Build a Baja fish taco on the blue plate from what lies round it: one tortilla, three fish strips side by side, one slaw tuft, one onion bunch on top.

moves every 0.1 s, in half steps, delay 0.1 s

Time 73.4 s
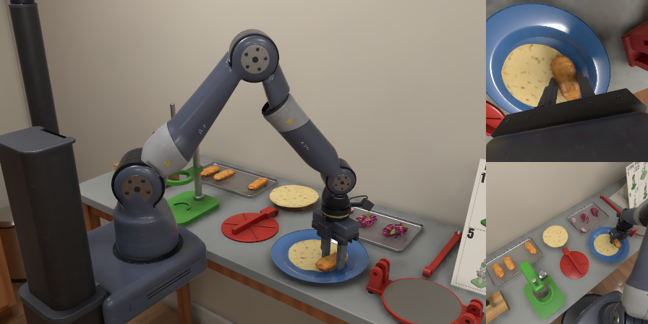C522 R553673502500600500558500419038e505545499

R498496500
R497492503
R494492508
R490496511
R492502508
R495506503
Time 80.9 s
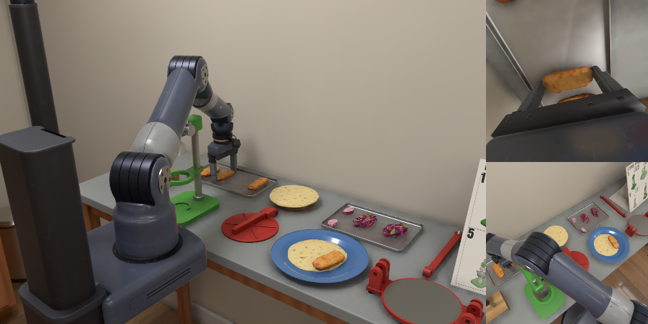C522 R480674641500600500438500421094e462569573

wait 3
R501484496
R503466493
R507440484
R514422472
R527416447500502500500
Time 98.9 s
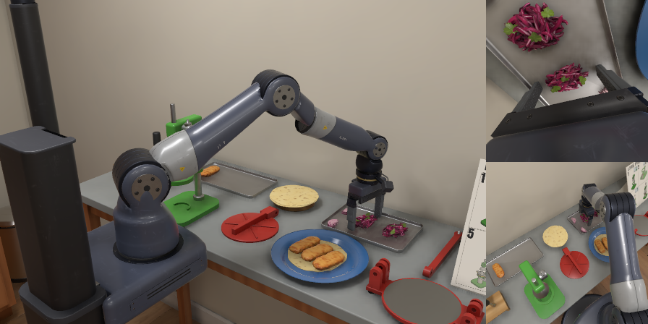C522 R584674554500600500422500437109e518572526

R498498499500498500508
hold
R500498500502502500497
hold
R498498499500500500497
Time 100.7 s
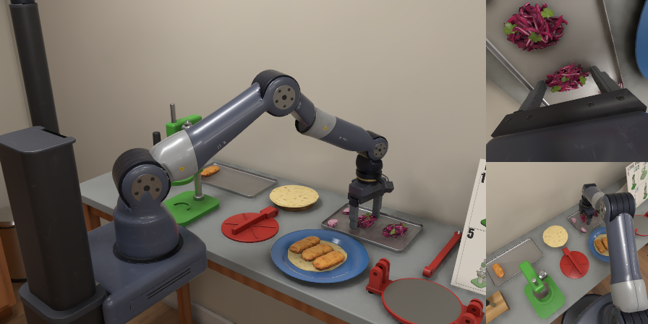C522 R584674554500600500422500437091e518572526

R498466499
R495438495500494500500
R489418488500486500500
R475408473500468500500
R457414455500450500500
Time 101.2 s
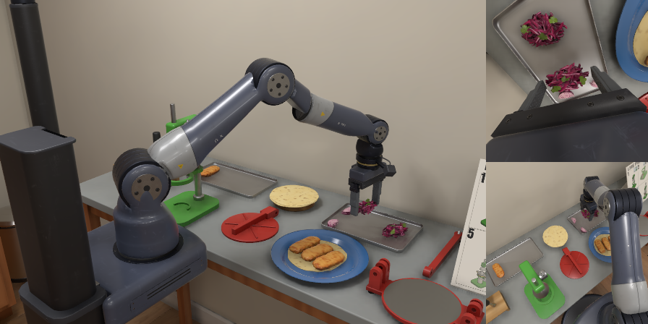C522 R583660552500600500428500431091e514565525

R443444441500438500500
R435474433500432500500
R432492430500430502500
R435496431500430502500
R437496433500432500500
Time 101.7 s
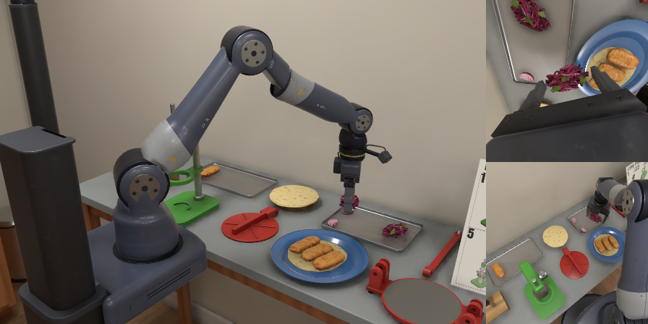C522 R567650536500600501480501402091e502545515

R435496433498432500500
R432500428498432500500
R432512430500434500500
R443540439500440502500
R457566455499450502500
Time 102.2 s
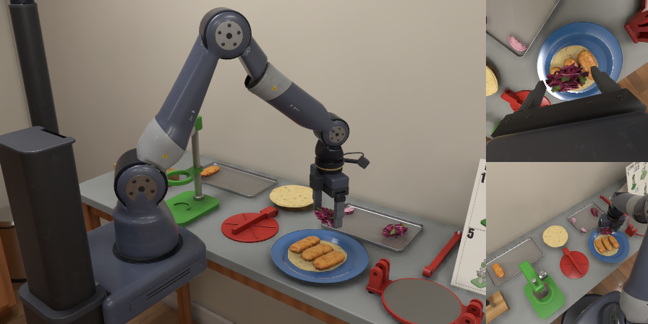C522 R549652518501600501541500409091e491535505

R476570475498470500500
R487560489500488500500
R495542497
R498526499500500500500
R500512498
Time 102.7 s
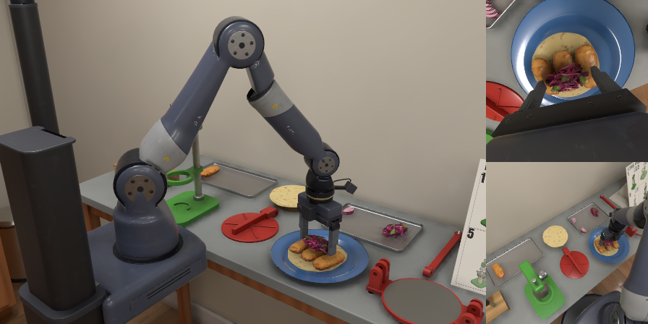C522 R545668513500600500558500418091e497539504

hold
hold
R498498500
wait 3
R500500502
hold
hold
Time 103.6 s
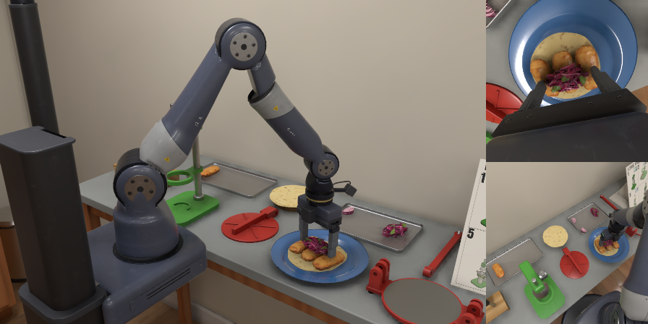C522 R545669513500600500558500418091e498540504

hold
R498498499500500500513
hold
hold
hold
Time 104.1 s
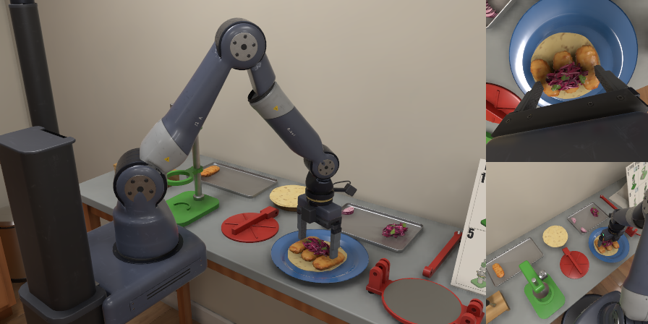C522 R544669513500600500558500418104e498540505

R500488500
R500468502
R504442509
R511420522
R525424546500498500497
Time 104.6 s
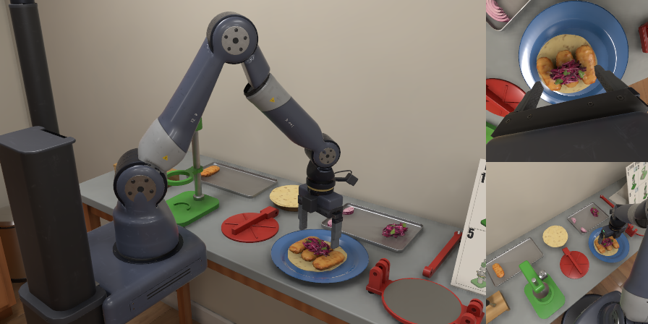C522 R545660514500600500558500418104e494537504

R539444571500496500508
R550470591500496500497
R557490602500496500500
R559500605500496500497
R560502607500496500500
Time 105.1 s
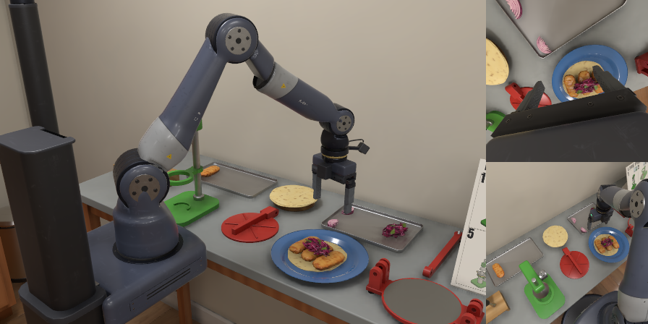C522 R558649536500600500560500420096e494538512

R557504606502496500497
R557510606502496500500
R553526596502496500497
R542550576501496498500
R529560553501496498497
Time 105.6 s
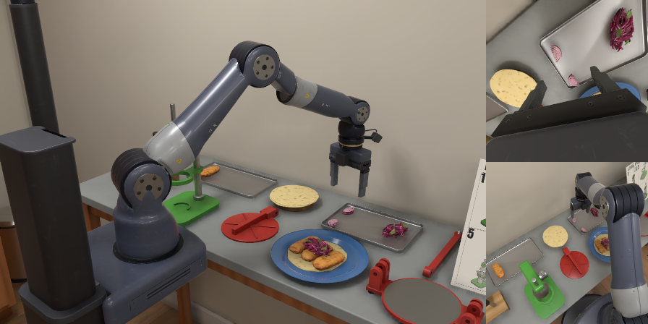C522 R573654564499600500563500423090e506555528

R517554529
R507536513502500500497
R503516503
R500502498500500500497
hold
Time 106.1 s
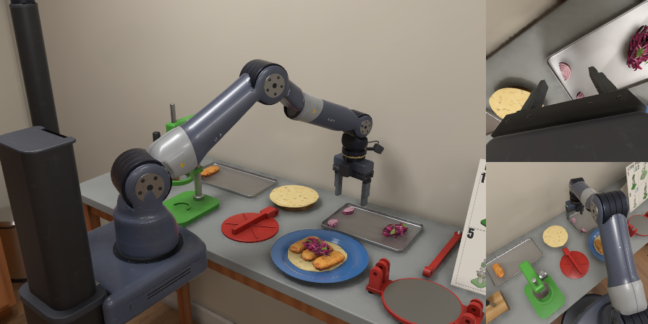C522 R577664570500600500564500423081e511567533

R498498499500500498497
hold
R498498499500500500497
R500500498
R500500498500500500497
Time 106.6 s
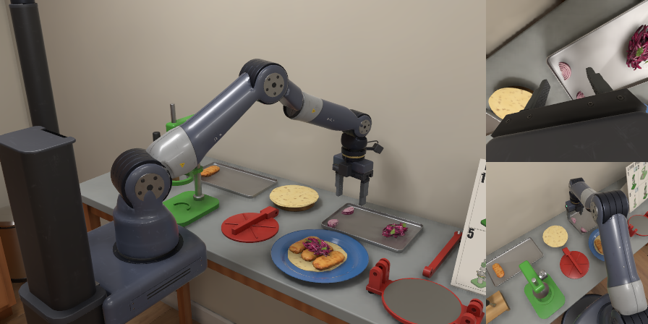C522 R577664570500600500564500423075e511566534

hold
R498498499500500500497
hold
R500498498500500500497
hold
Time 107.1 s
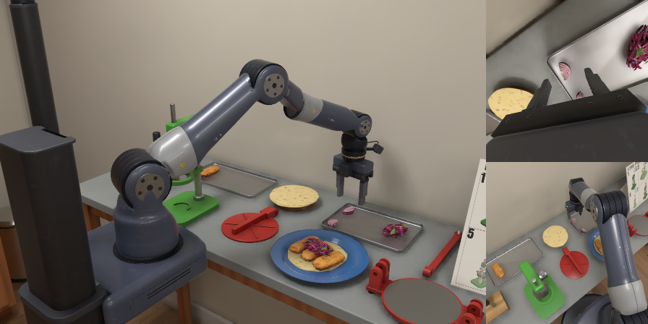C522 R577664570500600500564500423066e511567534

R500498498502500500497
hold
R498498499500500500497
hold
R498500500500500500497
